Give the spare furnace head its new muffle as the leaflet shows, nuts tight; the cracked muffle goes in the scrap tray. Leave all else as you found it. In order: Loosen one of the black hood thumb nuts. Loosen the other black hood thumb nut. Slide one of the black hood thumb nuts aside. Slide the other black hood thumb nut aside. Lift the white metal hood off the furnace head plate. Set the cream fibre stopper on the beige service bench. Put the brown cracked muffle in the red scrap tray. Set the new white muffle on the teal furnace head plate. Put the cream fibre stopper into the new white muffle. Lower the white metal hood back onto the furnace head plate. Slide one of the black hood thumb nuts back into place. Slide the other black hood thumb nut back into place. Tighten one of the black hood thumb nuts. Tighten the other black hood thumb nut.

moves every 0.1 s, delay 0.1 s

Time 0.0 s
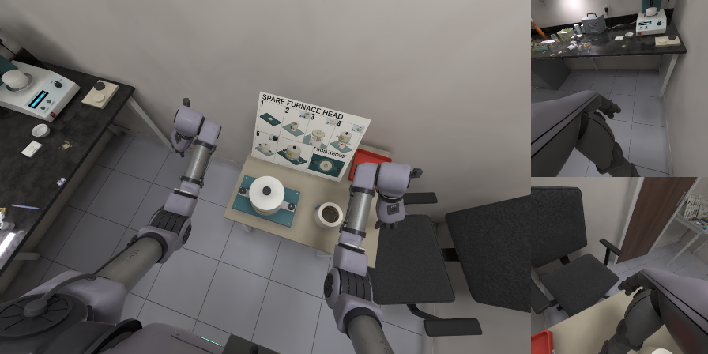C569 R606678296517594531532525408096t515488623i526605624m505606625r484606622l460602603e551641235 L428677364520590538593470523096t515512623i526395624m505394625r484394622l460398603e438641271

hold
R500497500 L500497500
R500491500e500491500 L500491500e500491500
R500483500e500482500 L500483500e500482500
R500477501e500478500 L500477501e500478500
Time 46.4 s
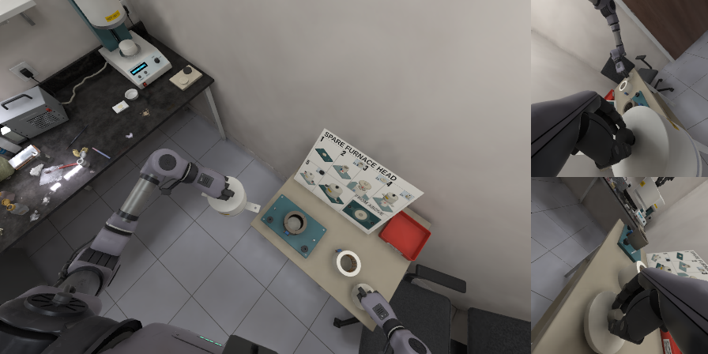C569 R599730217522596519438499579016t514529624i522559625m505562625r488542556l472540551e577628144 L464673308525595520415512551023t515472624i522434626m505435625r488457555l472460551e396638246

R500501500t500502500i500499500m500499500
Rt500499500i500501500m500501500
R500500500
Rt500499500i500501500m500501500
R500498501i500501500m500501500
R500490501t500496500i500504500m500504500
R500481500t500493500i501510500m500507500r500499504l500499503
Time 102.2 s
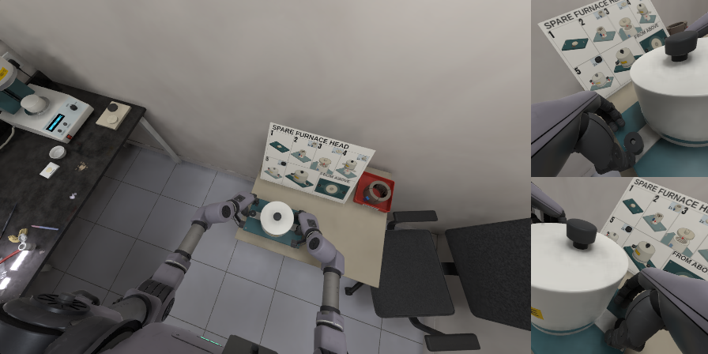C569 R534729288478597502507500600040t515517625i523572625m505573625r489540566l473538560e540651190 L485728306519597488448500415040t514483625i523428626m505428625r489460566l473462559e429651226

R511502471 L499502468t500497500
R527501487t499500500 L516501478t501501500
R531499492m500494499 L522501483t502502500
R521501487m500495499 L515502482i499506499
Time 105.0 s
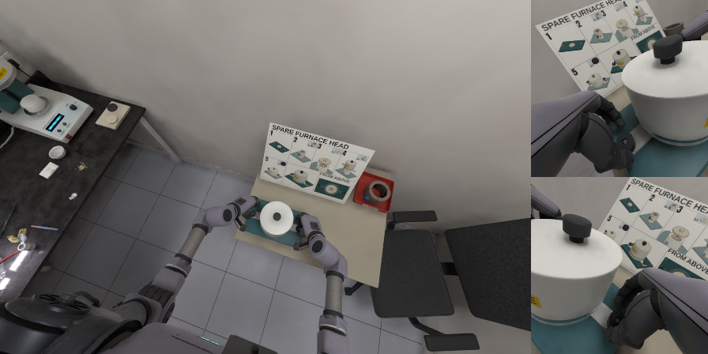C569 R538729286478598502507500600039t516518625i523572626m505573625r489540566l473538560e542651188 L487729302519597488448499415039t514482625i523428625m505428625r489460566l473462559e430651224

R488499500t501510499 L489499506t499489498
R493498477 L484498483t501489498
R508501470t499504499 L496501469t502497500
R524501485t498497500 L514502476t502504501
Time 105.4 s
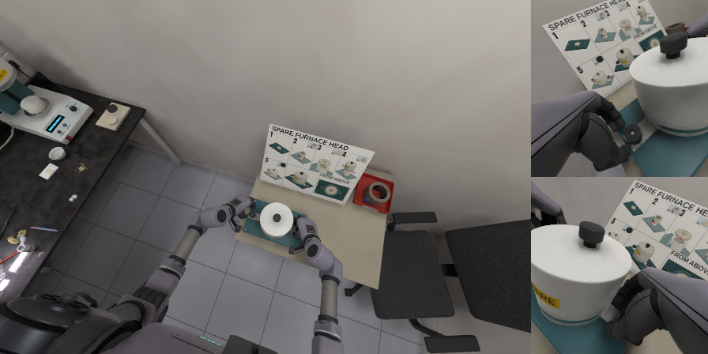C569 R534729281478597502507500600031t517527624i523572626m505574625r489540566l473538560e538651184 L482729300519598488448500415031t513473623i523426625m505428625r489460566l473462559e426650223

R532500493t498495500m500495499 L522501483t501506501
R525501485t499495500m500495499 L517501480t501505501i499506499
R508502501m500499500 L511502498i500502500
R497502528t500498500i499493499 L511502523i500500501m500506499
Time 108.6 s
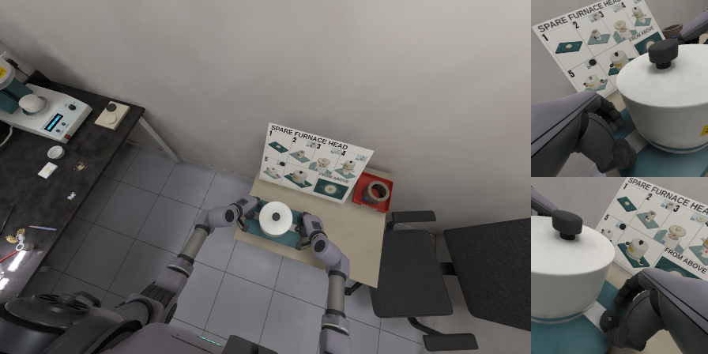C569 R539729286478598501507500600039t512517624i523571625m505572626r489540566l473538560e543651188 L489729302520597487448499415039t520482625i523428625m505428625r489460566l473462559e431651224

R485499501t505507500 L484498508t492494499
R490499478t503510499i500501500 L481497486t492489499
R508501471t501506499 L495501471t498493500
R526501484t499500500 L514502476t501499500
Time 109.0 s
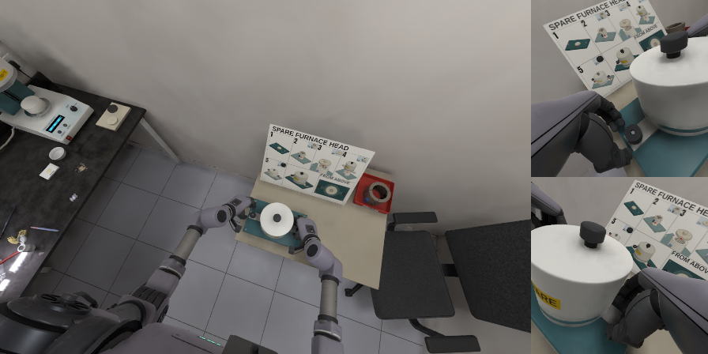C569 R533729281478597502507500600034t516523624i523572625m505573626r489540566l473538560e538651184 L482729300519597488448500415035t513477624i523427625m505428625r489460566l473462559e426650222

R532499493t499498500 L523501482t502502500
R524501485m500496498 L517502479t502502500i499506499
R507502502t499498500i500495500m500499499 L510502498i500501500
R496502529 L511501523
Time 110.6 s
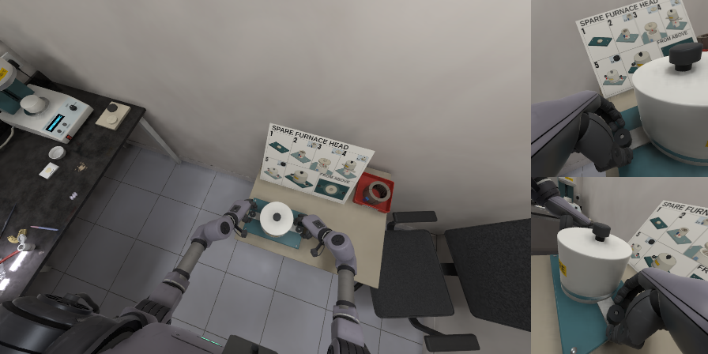C569 R539729283470595493464495593036t515521624i523572625m505572625r489540566l473538560e551651195 L486729300534594498474507404036t515479624i523428625m505428625r489460566l473462559e429650215

R501500501501488503500
R501500500500492502500
R500501500500495501500
R500500500
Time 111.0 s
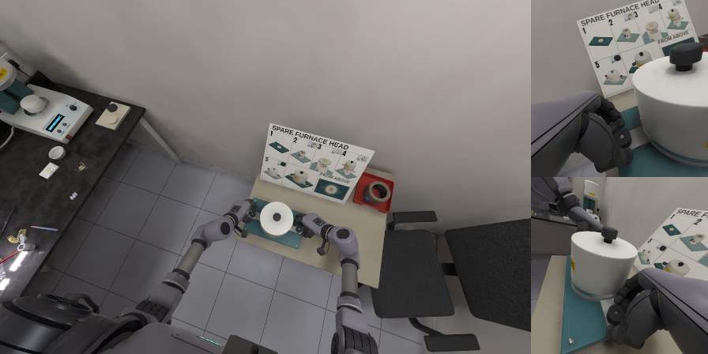C569 R539729283468594489447492585036t515521624i523572625m505572625r489540566l473538560e555651201 L486729299534594498475507403036t515479624i523428625m505428625r489460566l473462559e429650215

hold
hold
Rt500501500i500499500 Lt500499500i500501500m500501500
Rt500504500i500495500m500496501 Lt500496500i500504500m500504500
Rt500505500 Lt500495500i500505500m500505500
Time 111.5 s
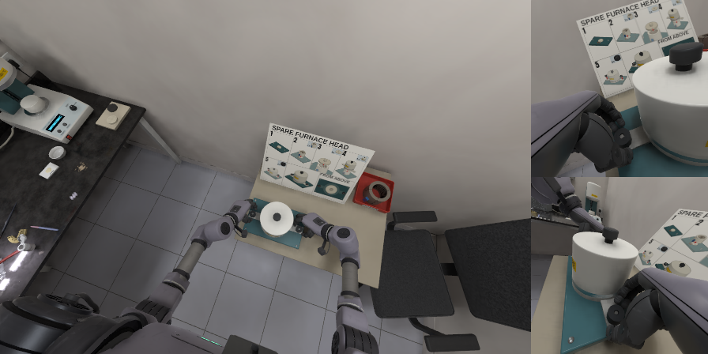C569 R539729283468594488447492584035t515522624i523572625m505572625r489540566l473538560e555651202 L486729300534594498475507404035t515479624i523428625m505428625r489460566l473462559e429650215

Ri500495500m500496500 Lm500505500
Rt500504500i500495500m500494500 Lt500496500i500505500m500505500
Rt500504500i500495500m500494500 Lt500501500i500505500m500505500
Rt500504500i500499500 Lm500505500
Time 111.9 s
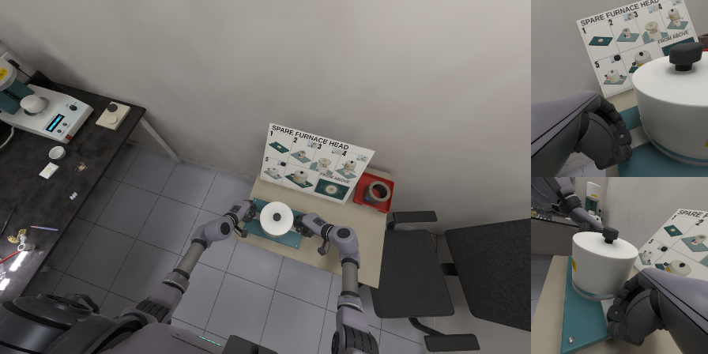C569 R539729283468594488447492584025t515526624i522567626m505566626r489540566l473538560e555651202 L486729299534594498475507404026t515475624i522434625m505434625r489460566l473462559e429650215

Rt500499500 Lt500499500i500501500m500501500
Rt502520494i499489497m500491496r500500499l500500499 Lt502478494i499509497m500508496r500500499
Rt505542480i498476491m500480489r500500497l500500497 L500500499t505456480i498520492m500518490r500500497l500500498
Rt507550471i498471488m500475486 L500500500500501500500t509443462i497531485m500528483
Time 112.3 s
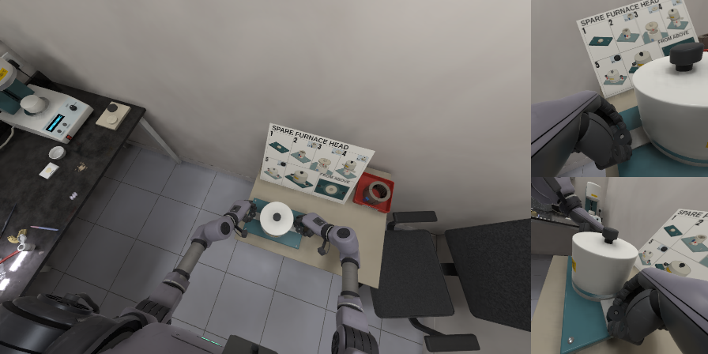C569 R539729283468594489447492584022t515527624i522566626m505563626r489540566l473538559e555651202 L486729300534594498475507404024t515474624i522435625m505437625r489460566l473462559e429650215

R500500500500503500500t506542478i498475490m500479489r500500497 L500499501500503500500r500500497l500500498
R500500500500507500500t507544476i498473489m500477488r500500497l500500498 L500499501500506500500t508445463i497532484m500529483r500500497l500500498
R500500500500510500500t509546473i498471487m500475486l500500498 L500499502500510500500l500500498
R500500500500514500500r500500497l500500498 L500499502500514500500r500500497l500500498
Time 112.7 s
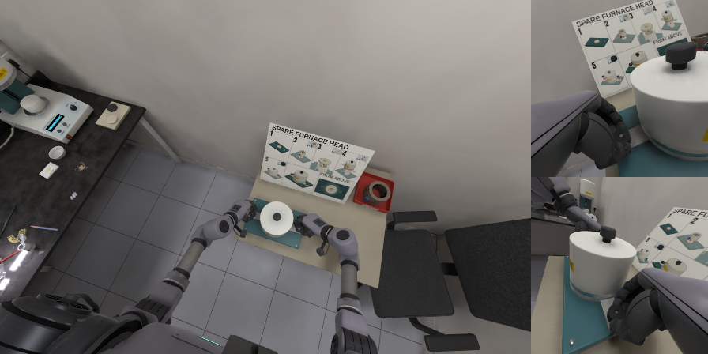C569 R539729283467594490453492588019t513530624i522565626m505563625r489540561l473538556e554651200 L486729299533594495468507405019t515471624i522436625m505437625r489460562l473462556e429650215

R500500500500516500500r500501497l500500498 L500499502500517499500
R500500500500517500500t510548471i497470487m500474485l500501498 L501499502501518499500r500499497l500499498
R500500500500517500500t511550468i497468485m500472484r500501498l500501498 L501499502501518500500
R500500500500517500500t512552465i497467484m500471482r500501498l500501498 L501499502500518500500
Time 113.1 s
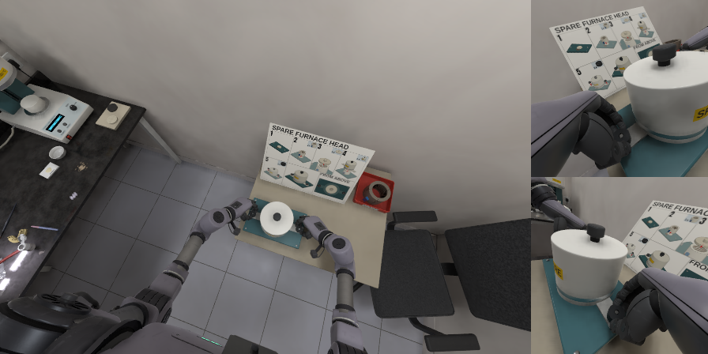C569 R539729283466594497472493596018t513531623i522565626m505563625r488541558l473538554e551651193 L486729299532594489449507414019t516471624i522436625m505437625r489459559l473462554e428650221

R500500500500518500500t513554462i497466483m500470481l500501498 L501499502500518500500r500499498l500499498
R500500500500518500500r500501499 L501499502500518499500
R500500500501517500500r500501499l500501499 L502498502500518499500
R500500500501517500500 L502498502500519500500
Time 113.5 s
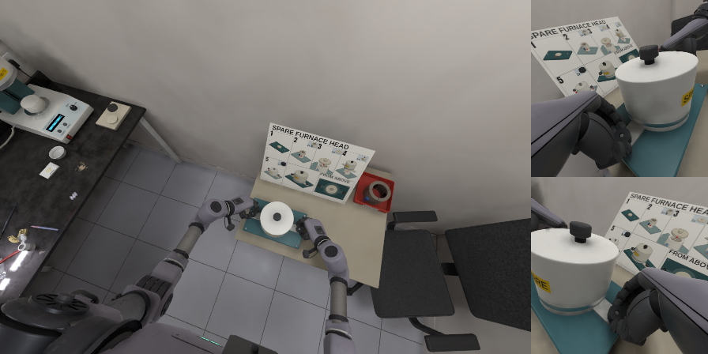C569 R539729283467594507501493600018t511531623i522564625m505563625r488542556l472539551e546651186 L486729300527594480426507433019t515471624i522436625m505438625r488458556l472460552e428651229

R500500500500518500500 L503499500500518500500
R500500500500517500500 L503499500499517499500
R501500500500514500500t518554462 L503498499499515499500
R501500500500511500500 L503498498500512500500
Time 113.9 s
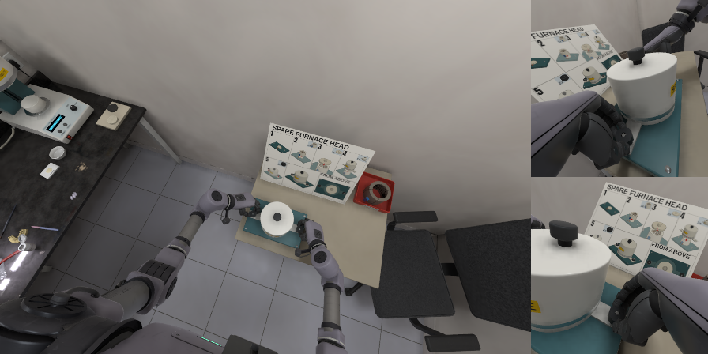C569 R539729283469594514526494596017t508531623i522563625m505563625r488543556l472540551e541650181 L486730300522594473412507453018t514470623i522436625m505440624r488458556l472460552e429650238

R501500500501508500500 L503498498500509500500
R501500500501504500500
L503499497499503499500t510446462i497533483m500525484r500499500l500499499
Rt518554461
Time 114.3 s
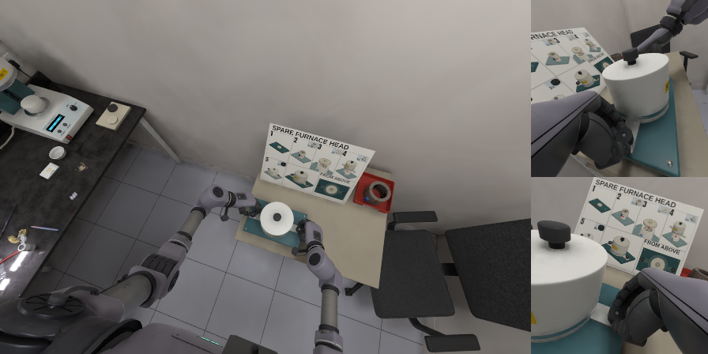C569 R539729283470594517535494594018t509530623i522564625m505563625r488543556l472540551e539650180 L486730301519594472408507461018t515471624i522436625m505440624r488458556l472460552e430650242

hold
hold
Lt504462483i498521492m500515492
Lt500493498i500504499m500503499
Rt518555461 Lt500501500i500499500m500499500
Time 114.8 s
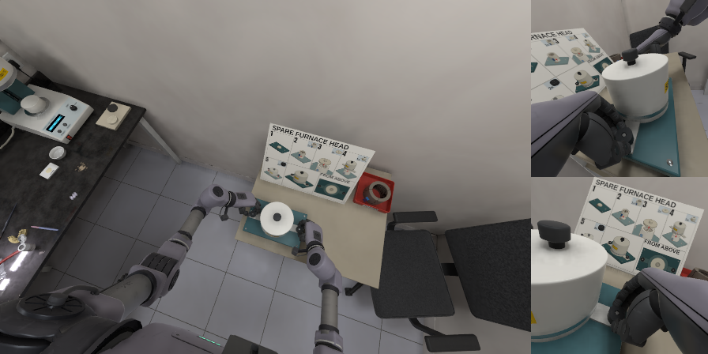C569 R539729283471594517534494594018t510530623i522564625m505563625r488543556l472540551e539650180 L486730301519594472408507462018t516471624i522435625m505440624r488457556l472459551e430650243

hold
L502498497t500500499m500498500
L501498498500500500500i500499500
L500500498500497501500t501501499i500496500m500497499
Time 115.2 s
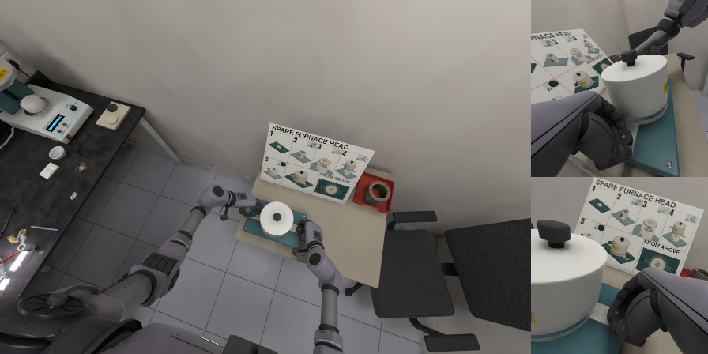C569 R539729283471594517534494594018t513530623i522564625m505562625r488543556l472540551e539650180 L487729300519594471407507463024t515475624i522434625m505438625r488457556l472459551e430650243

L500501499500493501500t500505500i501493500m500491499r500502504l500502503
L500501499501489502500t500506501i501492500m500488500r500503506l501503505
L500500499501486503500t500504501i500496500m500491501r500503507l501502506
Rt517555460 L500500499501484504500t500501501m500497501r500501506l500501505
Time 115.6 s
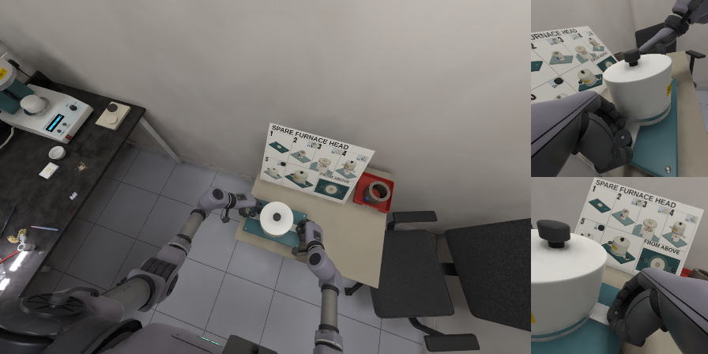C569 R539729283471594517534494594018t513530623i522564625m505562625r488543556l472540551e539650180 L487729300520595474411506454035t515479624i523428625m505430624r488459559l473461553e429650239

L499500499501483504500t500499500i500502500m500501500l500500504
L499500499501483503500
L499500500502483503500i500501500m500501500r500500501
L500500500502484504500t500499500
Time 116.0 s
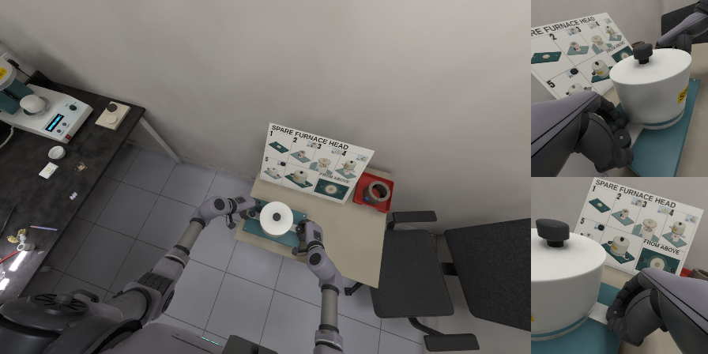C569 R539729282471594517534493594018t517529624i522564625m505560625r488543556l472540551e539650180 L487729300520596480425502434037t515479624i523428625m505427625r489460565l473462559e428651230

Rt512556460m500473483 L500499500501484504500
L499499500501487503500
L499500501501490502500
L501500505501494501500
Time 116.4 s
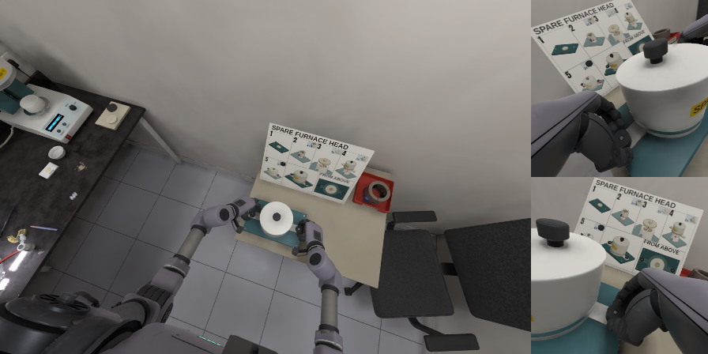C569 R539729282471594517534493594018t518529624i522564625m505560625r488543556l472540551e539650180 L487729300519597486442500418036t515479624i523428625m505428625r489460566l473462559e429651223

L502499512
L499499518
L494499518
L486499501t497491499
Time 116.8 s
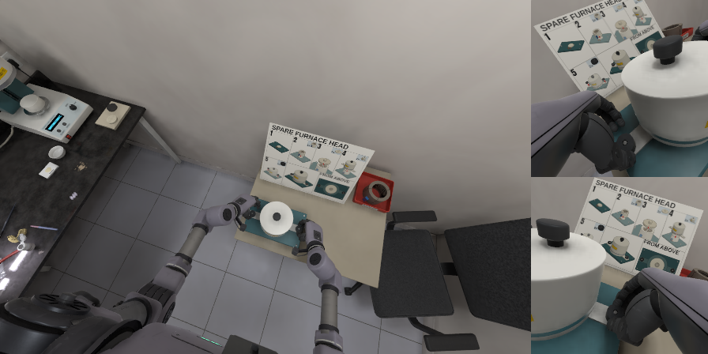C569 R539729283471594518534493594018t518529624i522564625m505560625r488543556l472540551e539650180 L487729303519597487447500415044t517486625i523428625m505428625r489460566l473462559e430651225

Rt511556461 L483499480t498488499
L496501473
L515500481t500499500
L518501483t501501500
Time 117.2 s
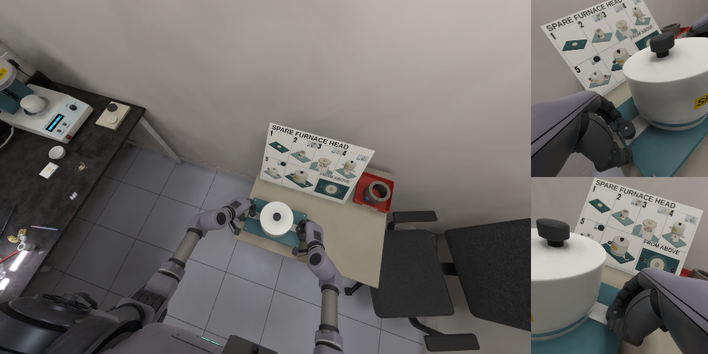C569 R539729283471594518534493594018t517529624i522564625m505560625r488543556l472540551e539650180 L483729298519597489447501415037t514477624i523423626m505428625r489460566l473462559e426650220

L513501484i500503499
L511501505t500502500i500501500m500507499
L510500527t500501500m500507499
L499499528m500503499
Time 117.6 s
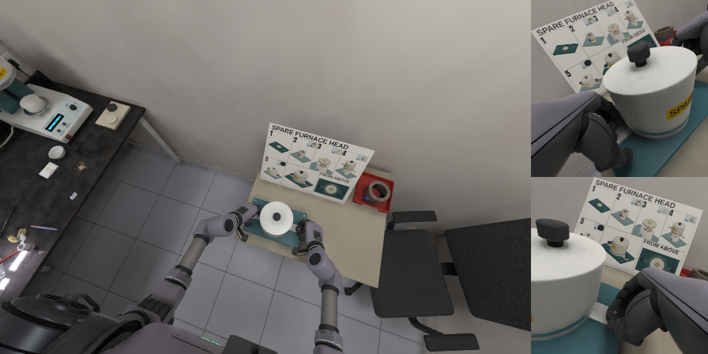C569 R539729282471594518534493594018t517529624i522564625m505560625r488543556l472540551e539650180 L490729293519597488447500415037t515478624i523428625m505424626r489460566l473462559e431650217

L485500516m500499500
L483500515
Rt510555461m500474483 L486498519t493497500
L481498503t488494499
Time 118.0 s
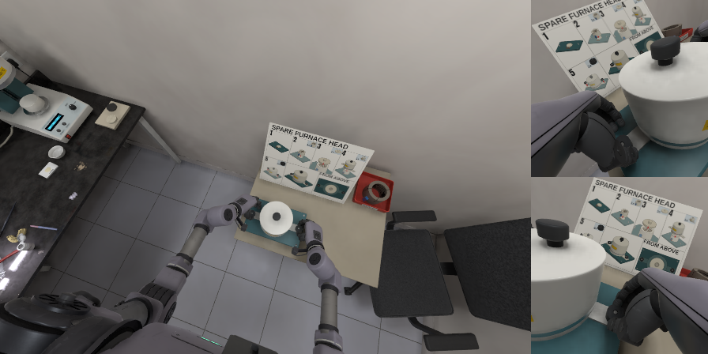C569 R539729283471594518534493594018t517529624i522564625m505560625r488543556l472540551e538650180 L489729302520597487447500415038t523482625i523428625m505429625r489460566l473462559e430651225

L478497484t485488499
L497500474t495492499
L515500479t501499500
L518501482t503501500
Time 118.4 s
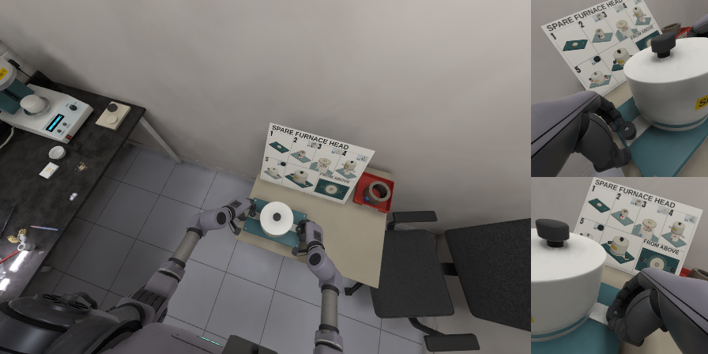C569 R539729282471594518535493594018t515529624i522564625m505560625r488543556l472540551e539650180 L483729299519597488447500415036t512478624i523426626m505428625r489460566l473462559e426650220

L513501484
L511501505m500507499
L510500527t501501500m500507498
L499499528m500503499
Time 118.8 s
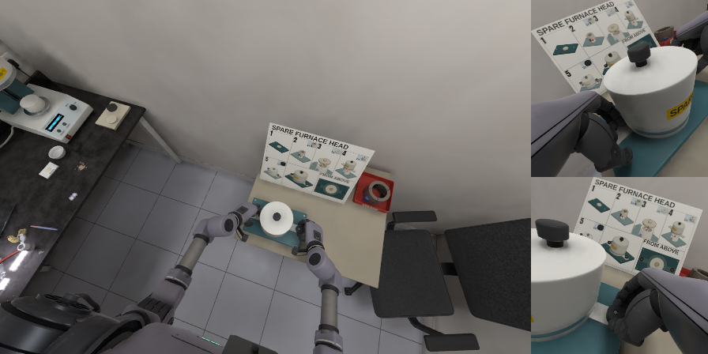C569 R539729283471594518535493594018t515529623i522564625m505560625r488543556l472540551e539650180 L490729295519597488447500415036t515478624i523428625m505426626r489460566l473462559e431650218

L486500513500499500500m500499500
L484500499501493497500t497498500
L488499494502487494500t494497500
L493500493501485493500t495496499
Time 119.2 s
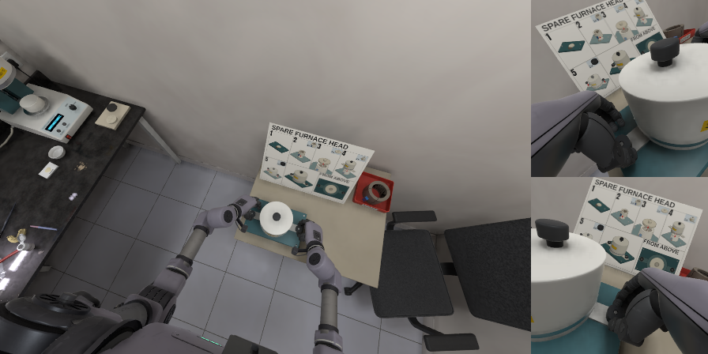C569 R539729283471594518535493594018t515529623i522564625m505560625r488543556l472540551e539650180 L488729301522597489451501413039t518482625i523428625m505428625r489460566l473462559e430651222

L497501496501485494500t499499500
L498501499501489495500
L499500500501493496500t501501500
L500500500500496498500
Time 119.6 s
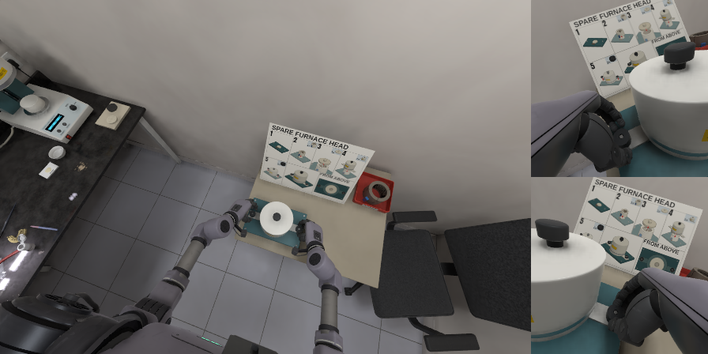C569 R539729282471594518535493594018t515529623i522564625m505560625r488543556l472540551e539650180 L487729299532595496469506405036t514478624i523428625m505427625r489460566l473462559e429650216

hold
L499500501
hold
Lt500499500i500502500m500501500
Lt500495500i500505500m500505500
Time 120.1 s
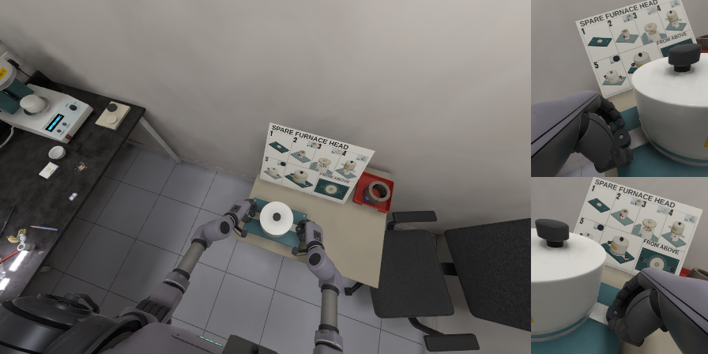C569 R539729282471594518535493594018t515529623i522564625m505560625r488543556l472540551e539650180 L487729299534594497474507404036t515479624i523428625m505427625r489460566l473462559e429650215

hold
Li499505500m500505500
Lt500496500i499505500m500505500
Lt500501500i499505500m500505500
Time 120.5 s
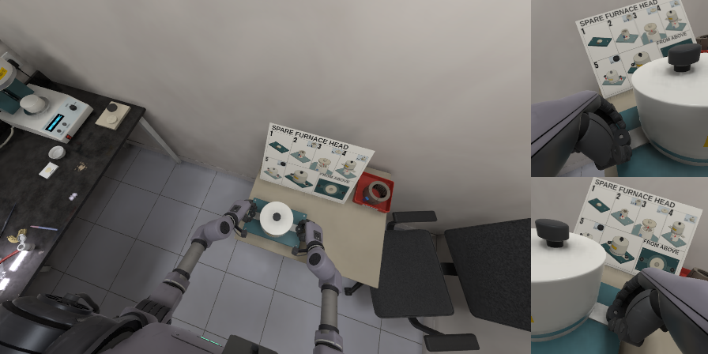C569 R539729282471594518535493594018t515529623i522564625m505560625r488543556l472540551e539650180 L487729299534594497474507404027t515475624i522434625m505433625r489460566l473462559e429650215

Li500501500m500505500
Lt501488497i499506498m500505498
Lt504463485i499518493m500515492r500499498l500500498
Lt507448470i498528487m500525485r500500497
Lt508450471i498528487l500500497
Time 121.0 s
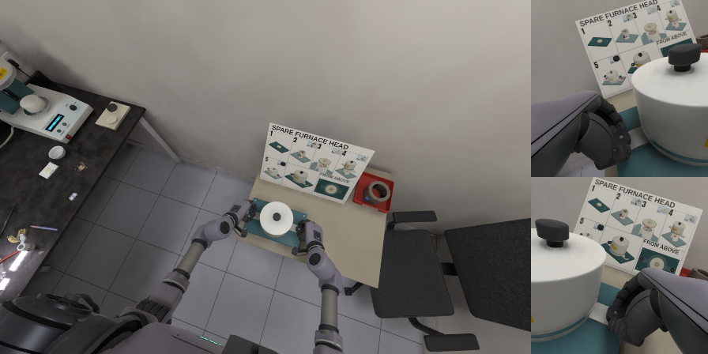C569 R539729282471594518535493594018t515529623i522564625m505560625r488543556l472540551e539650180 L487729300534594497474507404022t515473624i522436625m505436625r489460565l473462559e429650215

L500499501500503500500t508450470i498530486m500526485r500500497
L500499501500507500500t510447465i497533484m500529483r500500497l500500498
L500499501501511500500t510446464l500500498
L500499502501515500500i497533483r500500497l500500498
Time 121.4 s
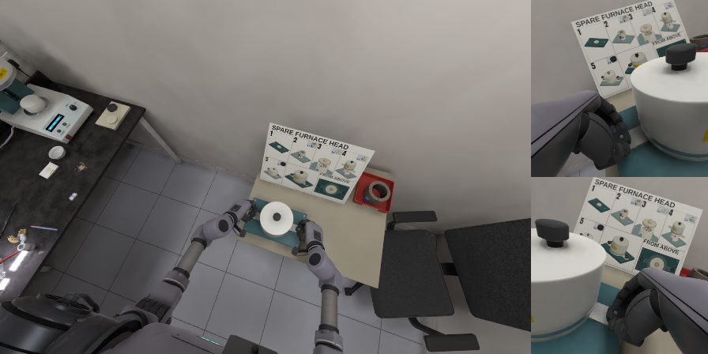C569 R539729282471594518535493594018t515529623i522564625m505560625r488543556l472540551e539650180 L487729299534594495467507406020t514471623i522436625m505437625r489460561l473462556e429650216

L500499502500517500500l500499498
L500499502500518500500
L501499501500519500500t507446463m500527484r500499498l500499498
L501499501500519500500
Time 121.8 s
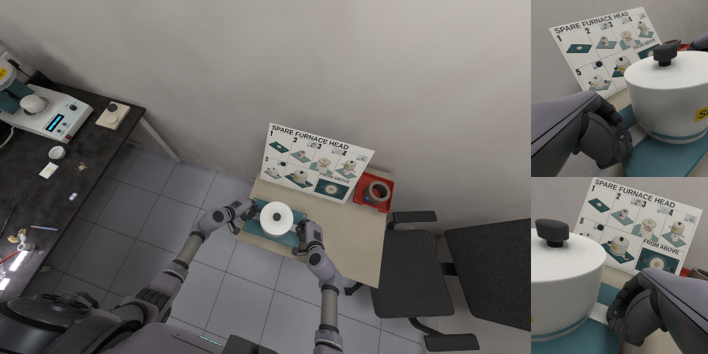C569 R539729282471594518535493594018t515529623i522564625m505560625r488543556l472540551e539650180 L486729300532594488445507417019t519472624i522437625m505438624r489460558l473461553e428650221

L500499501500518500500
L499499502500518500500t504445463i498529485r500499499l500499499
L499499502499518500500
Rt511555462i497466482 L499499502499519500500
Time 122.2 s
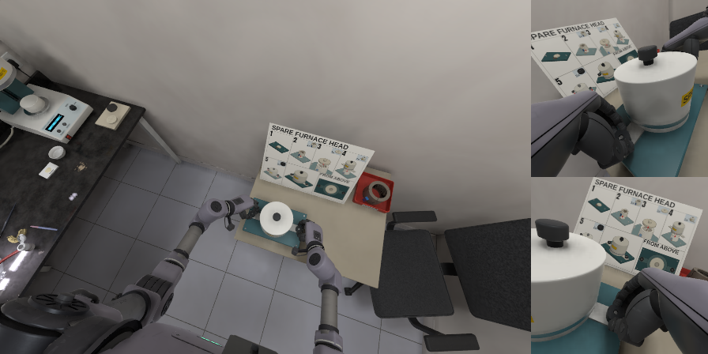C569 R539729282471594518535493594018t515529623i522564625m505560625r488543556l472540551e539650180 L487730300528594481428508431018t521471624i522439625m505439624r488459557l472461552e428651229

L499499502499518500500
L499498502499518500500
L498498501500515501500t499446463m500525486r500499499l500500499
L498498501500512501500
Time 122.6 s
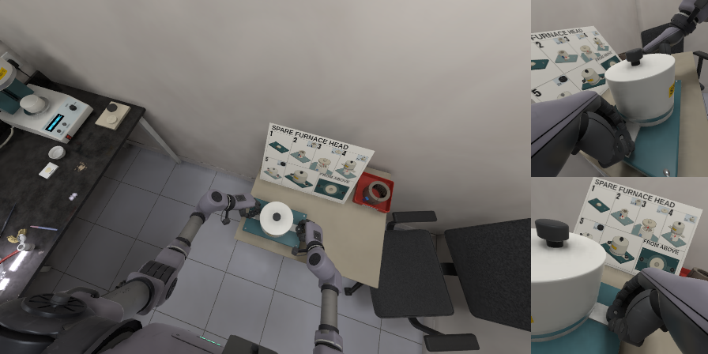C569 R539729283471594518535493594018t515529623i522564625m505560625r488543556l472540551e539650180 L487730300522594474412508454017t523471624i522439625m505439624r488458556l472460551e429650238

L498498501499508500500
L498499502498505500500
hold
Lt497446463
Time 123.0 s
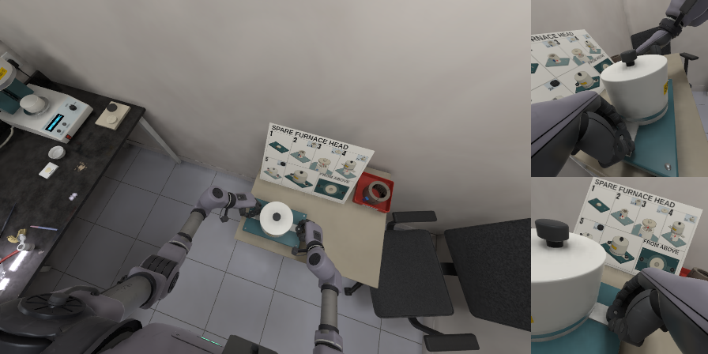C569 R539729283471594518535493594018t515529623i522564625m505560625r488543556l472540551e539650180 L487730300520594473408508461017t523471624i522439625m505439624r488457555l472460551e430650242

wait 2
R498500501t505533487i498482493m500486493 L498499501t496467486i499516494m500514494
Rt500501500i500499500m500499500 Lt500499500i500501500m500501500
Rt500499500i500501500m500501500 Lt500501500i500499500m500499500
hold
R499500500t501501499i500501500m500501500 L498498501t499500500i500500499m500499500
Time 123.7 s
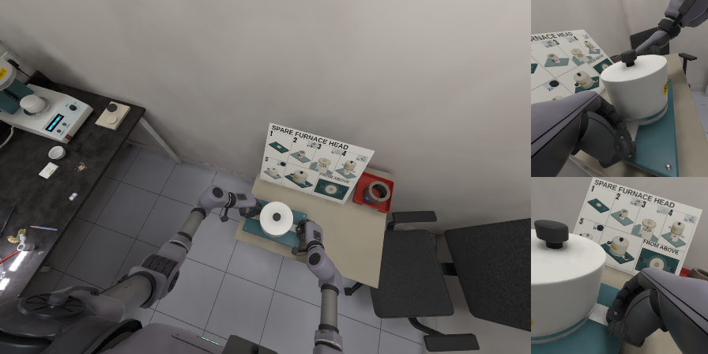C569 R539729283471594518535493593023t514526624i522565626m505562625r488543556l472540551e539650180 L487729300520594472408508462021t524473624i522436625m505438624r488457555l472460551e430650242

R499498500t501501499i500501500m500501500 L499497501500501501500t499500500i500500499m500499500
R499489500t501497499i500505500m500505500 L499490501t499504500i500497500m500495500r500500501
R500479498500499500500t501495500i501508500m500510500r500498505l500499504 L498481500500499500500t495508499i501491500m500489500r500502505l500501504
R506469493499494500500t501492501i501510500m500512500r500499505 L491470498499495501500t493510500i501488501m500487501r500501505l501502506
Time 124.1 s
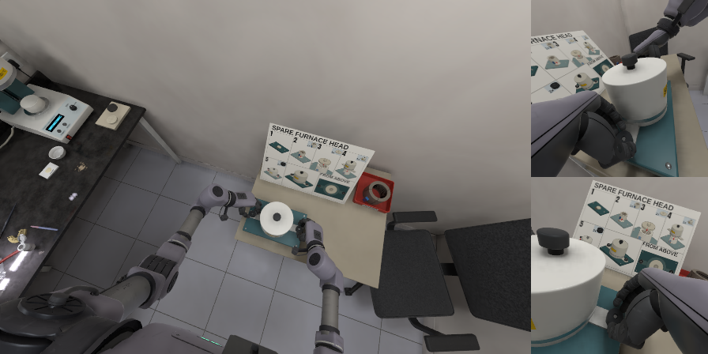C569 R539727283471594518535493593026t515525623i522567626m505564625r488543556l472540551e538650179 L487727300519594472407507463024t523474624i522435625m505436624r488457556l472460551e429650242

R513463487498488500500t500494501r500500506l500499504 L483464496499490501500t494506500i501492500m500492501r500501505l501502507
R517462484497484501500i500503500m500504500r500499506l500499504 L477461495498486501500r500501505
R518463483497482501500t499500500i500499500l500499504 L473462494498484502500t498499500m500501500r500501505l500500503
R519462482497481501500i500499500 L472461495498482502500m500501500r500501504
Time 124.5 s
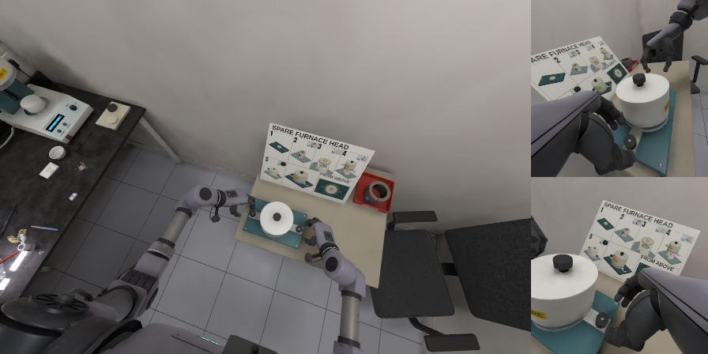C569 R544710277468594509517496598043t515518624i523576626m505576625r489541564l473538557e546648172 L479710299521594474415504448044t516483624i523424625m505424625r489459563l473462558e418649232

R518464481497482501500r500500501l500499502 L473463494498483501500
R516469485498485501500r500500501 L477469495498486501500l500500501
R512478489498488501500 L484477497498489501500
R507487493498493501500 L491486498
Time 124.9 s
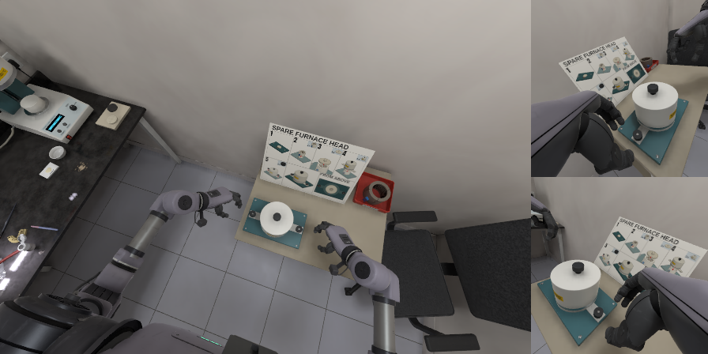C569 R552695269466594498493499600042t515518624i523575626m505576625r489540566l473537559e565645167 L468695296524594477429501430042t515482624i523424625m505425625r489460566l473462559e399642225

R503494497499497500500 L496494499500497500500
hold
L499500500
hold
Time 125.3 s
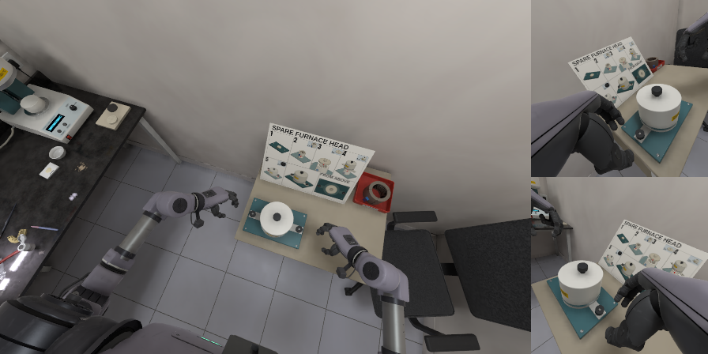C569 R553693268466594495488501599042t515518624i523575626m505576625r489540566l473537559e570644167 L466693296525594477432500426042t515482624i523424625m505425625r489460566l473462560e394639224

hold
hold
hold
hold
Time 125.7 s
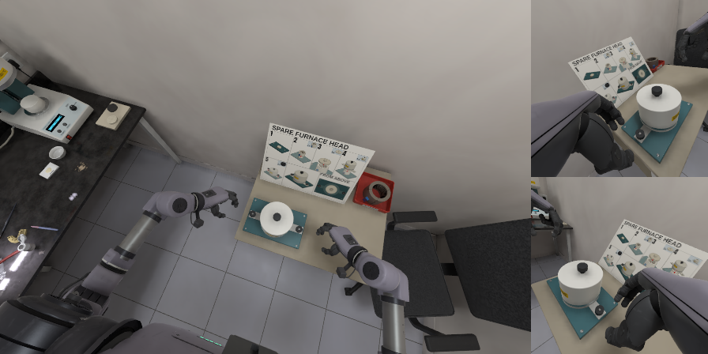C569 R553693268466594495488501599042t515518624i523575626m505576625r489540566l473537559e570644167 L466693296525594477432500427042t515482624i523424625m505425625r489460566l473462560e394639224

hold
hold
hold
hold
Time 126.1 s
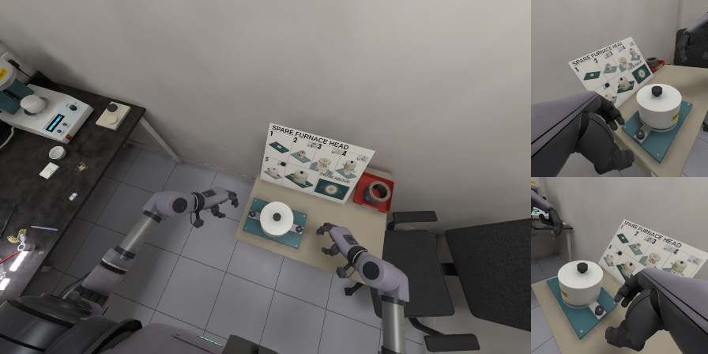C569 R553693268466594495488501599042t515518624i523575626m505576625r489540566l473537559e570644167 L466693296525594477432500427042t515482624i523424625m505425625r489460566l473462560e394639224

done
